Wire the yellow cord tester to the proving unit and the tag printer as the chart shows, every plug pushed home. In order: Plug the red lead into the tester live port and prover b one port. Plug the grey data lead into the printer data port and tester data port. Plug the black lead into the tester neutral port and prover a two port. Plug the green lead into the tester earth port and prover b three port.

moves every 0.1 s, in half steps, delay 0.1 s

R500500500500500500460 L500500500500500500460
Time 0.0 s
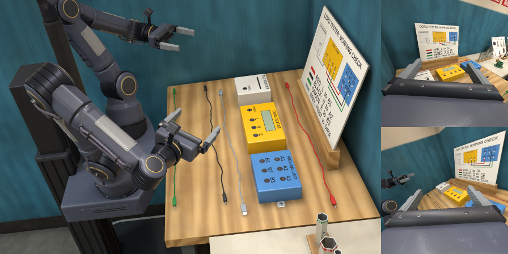C538 R483673480549507587583524451110e399625465 L472676605589507454454501411110e376626586

R506504500496498499460 L508504500502502501460
R519510501488496502460 L523510499507506504460
R540524501476492503500 L546524494517514507460
R558540499463488503460 L569540487527522513460
R572554497455486503460 L587552482534528515460
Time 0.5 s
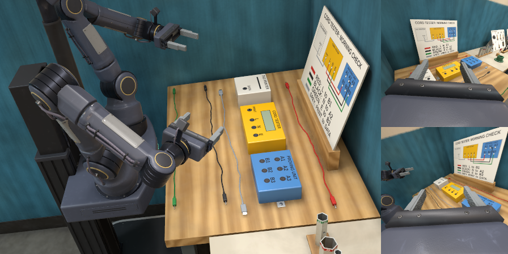C538 R488677480546518587585520451084e402626463 L478679604585514449448506415070e379625592

R578562495449484505460 L592558481536530516474
R577562493447484504467 L589558484538530516500
R579562493445484504500 L588558486541528513500
R577560491447484504500 L584556494543526512500
R576560490449484503500 L582554500545524511500
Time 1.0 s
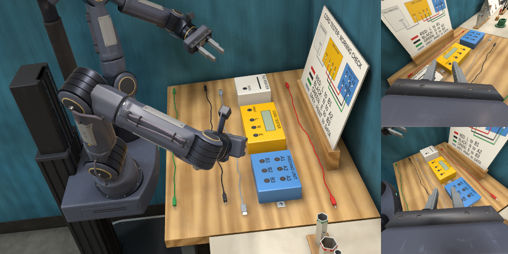C538 R508692479532557576592502460030e420628459 L502694600566544439426524437037e398625616

R576558488449484503500 L580552507547522511500
R576558488447484504500 L575548515548518508500
R578558487445484504500 L574546524549516510500
R577558485447484504500 L574544530548514515500
R579556485445484504500 L577548535546518522500
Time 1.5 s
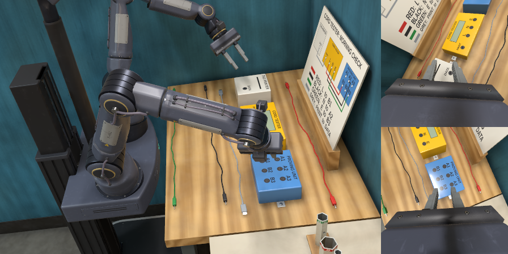C538 R529708475519587545597490477030e441633462 L522707603550573453414536464037e419632628

R579554485447484504500 L579550535541522525500
R579554485447482504500 L581554538539524526500
R576552483447484504500 L581556540540524521500
R574550484447484504500 L577556541541524519500
R576548483447484504500 L573554543542524515500
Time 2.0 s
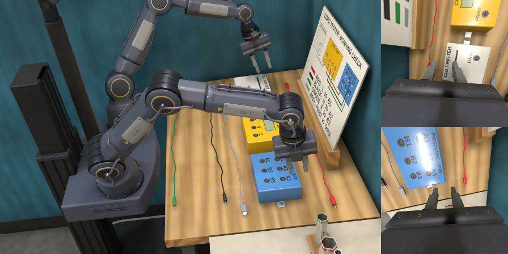C538 R550722472512599503599488498030e464645475 L544721613525594476403524495037e450644626

R578550481447484504500 L574552545543524512500
R578550483447484504500 L575554548545524511500
R568550484449484505500 L566556545545524511500
R554550486449484505500 L551556539543522512500
R534542488459486502500 L531546526534518510500
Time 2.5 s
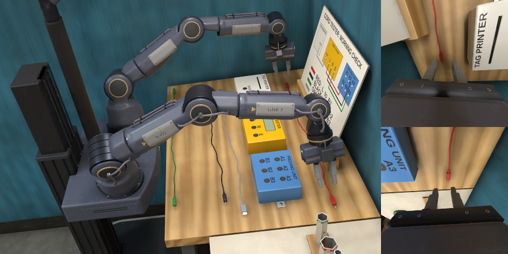C538 R570735468511591460598495517030e484669492 L563735624511599510403509522037e476668613

R512530492471490500500 L510534514523512508500
R500516494484494501500 L497518505514508504500
hold
hold
hold
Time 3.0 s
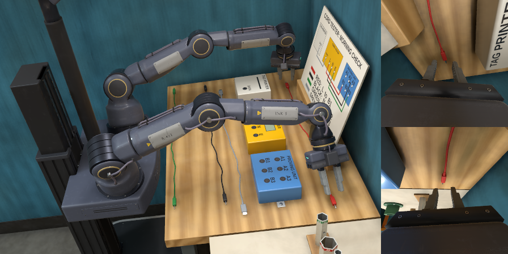C538 R573741466513582444597500524030e488680498 L566742627508597524405500531037e483681605

hold
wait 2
R494498500 L494498500
hold
R494496500
L496498499
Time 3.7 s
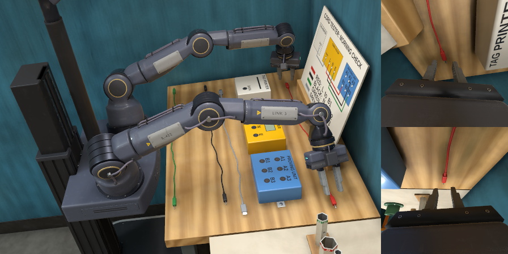C538 R573741466513582444597500523030e487679498 L565742627508597524405500531037e482680606

hold
R498502499 L496500499
R498512499500504500500 L496512501
R499526498500508500500 L497526503
R499536498500508500500 L497536503
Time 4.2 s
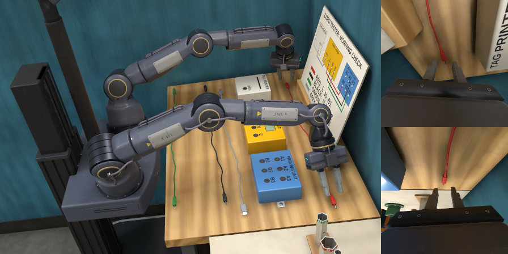C538 R573742466512582444598500522030e488680498 L565743627508597524405500530037e482680606

R498538501 L498538501
R496528501499502498500 L498528499
R496518499 L496518499
L496506499
hold
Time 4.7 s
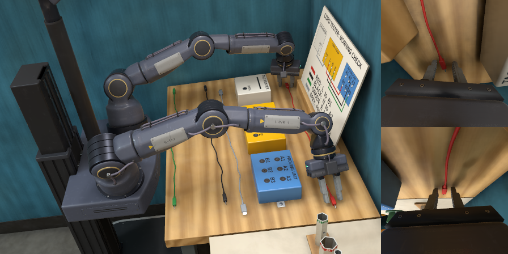C538 R573750466511582443598500519030e489687498 L565751627508597524405500531037e483683606

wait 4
L498496499
hold
hold
hold
R496498499500500500470 L496498499500500500463
hold
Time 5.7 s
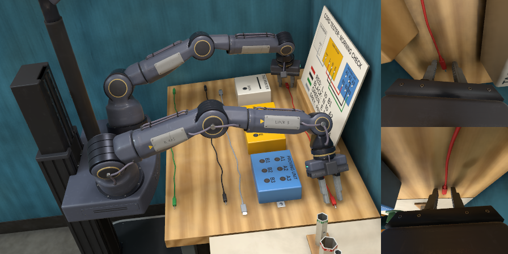C538 R573750466511582443598500519030e489687498 L565751627508597524405500531037e483683606

hold
hold
hold
hold
hold
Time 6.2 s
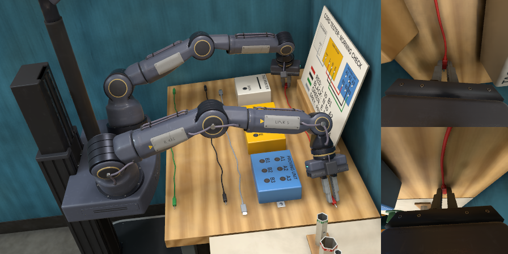C538 R573750466511582443598500519011e489686498 L565751627508597524405500531011e483683606

hold
R498494501 L498494499
R496486501504502499500 L498482499498498499500
R496468501506504498500 L497462497493496498500
R496448501510506497500 L495440497489494497500
R496438501511506497500 L494430493487492498500
R496434501513506494500 L493428490484490496500
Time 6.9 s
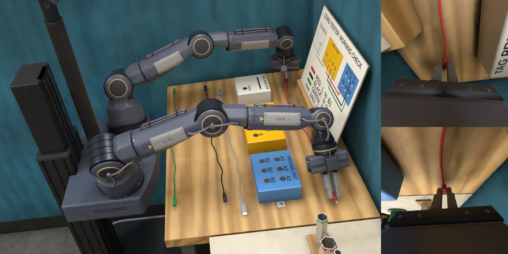C538 R573744467510584446599498516011e489684497 L566744627508598520404502528011e482681607

R492438507515508495500 L486436473480486496500
R483444513521510494500 L475448451474478495500
R474458518529512493500 L464460427467470495500
R466468525539512492500 L454464411464464492500
R461476531543514491500 L448468405464462490500e434408530
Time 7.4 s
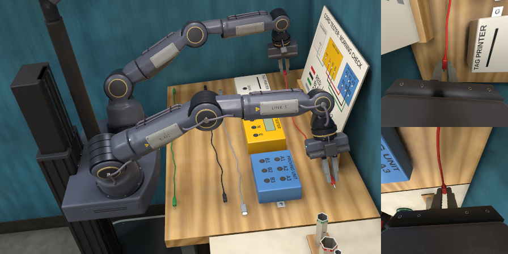C538 R571730469511591460599491507011e486673493 L562729618510599502401510510011e477669610

R456478534543516491500 L445472400465460488500e427414528
R455480537543516491500 L443478402468458485500
R453480537545516491500 L440488399470456482500
R449478538545514491500 L441494407469456480500
R444476542545514491500 L441498413468460478500
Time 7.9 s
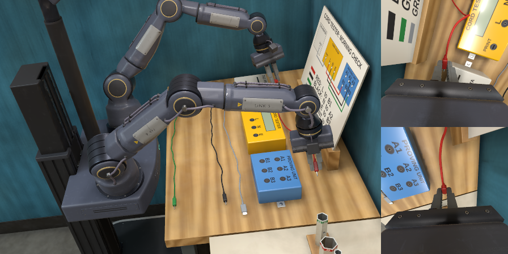C538 R561725478516599496598484489011e474653483 L548723593527594480407520470011e458646615

R438476544545514489500 L445498422468464478500
R432478545543516489500 L450494430466466477500
R430478544543516489500 L454490437463466474500
R430478544543516489500 L458484444460468472500
R430480544543516489500 L459480448460472472500
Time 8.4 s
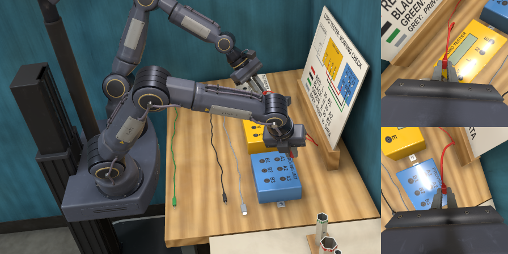C538 R543719490529590533593483467011e451636469 L534722571557575466430522432011e439633615

R426484547543518491500 L460478451462472470500
R432492545541518492500 L461478455462472472500
R442504543539518492500 L465482460465472473500e511506503
R458520534534516494500 L474494470469476474500e532514495
R475534520528512496500 L484514480474480476500
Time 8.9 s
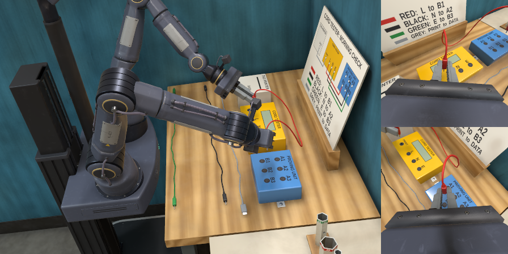C538 R528717501541572555586490449011e438632461 L525718561579549463452512413011e437633618

R492542507522510497500 L493534492478484482500
R499544502518510499500 L499544498483488484500
R499538502514508498500 L500540500486490488500
R498526501510506497500 L498530501491494490500
R498514501506504498500 L496518501494496493500
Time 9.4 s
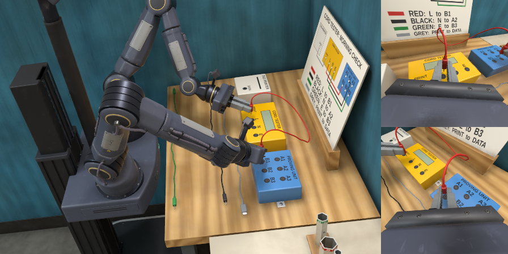C538 R525727503549560564580499440011e442637454 L524726558590529467465501406011e454644618

R498504501
hold
hold
hold
hold
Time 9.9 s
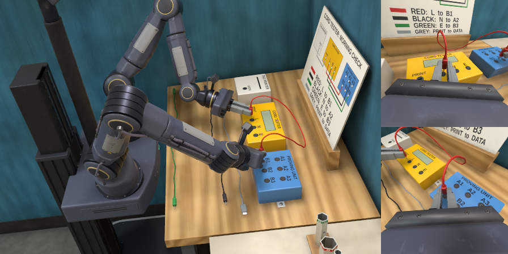C538 R525729503550558564579500439011e443639452 L523728558591526468467500406011e458647618

R499498502 L501498502
R501498504 L502500501
L501500502
hold
hold
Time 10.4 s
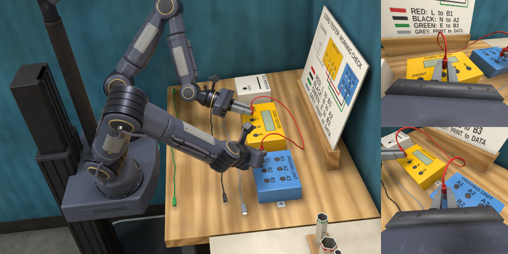C538 R526729504550558564579500439011e443639453 L524728558591526468467500406011e458648618

L498498501
hold
hold
hold
hold
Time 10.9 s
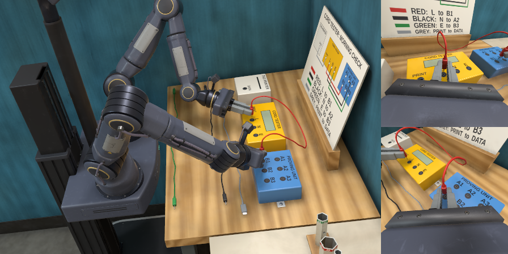C538 R526729503550558564579500439011e443639453 L524728558591526468467500406011e458648618

hold
hold
hold
hold
hold
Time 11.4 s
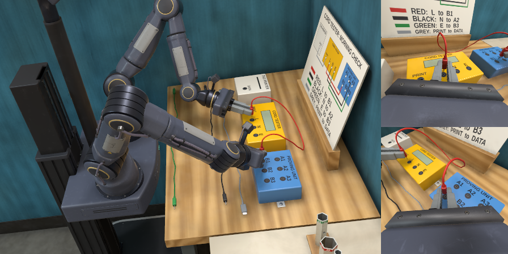C538 R526729503550558564579500439011e443639453 L524728558591526468467500406011e458648618

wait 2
R496502499 L498502501
R496508499502498499500 L496508501499500498500
R498512499 L496512501
R498512499 L498514501499500498500
R498512499 L498512501
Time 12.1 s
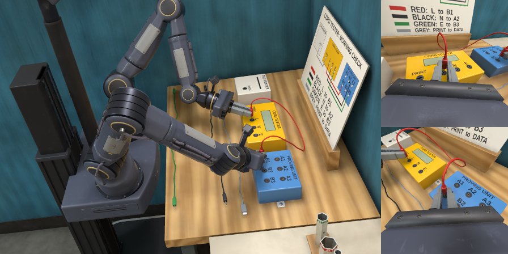C538 R525731503550557565580500439011e444640451 L524731558591525468467500406011e461650618

R498516501 L498514501
R498518501 L498518501
R496522501 L498522501
R496526501 L498526501
R496524501 L498526501
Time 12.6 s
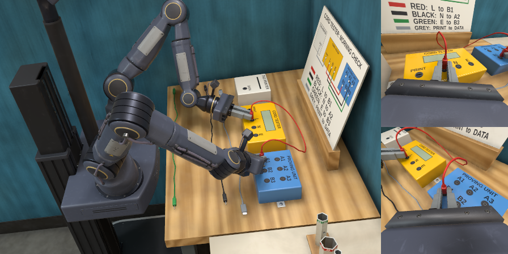C538 R525734503550556566579500439011e446642450 L524733558592523468467500405011e464653618

R496524501
R496514501
R496508501 L498508501
R496502501 L498502501
hold
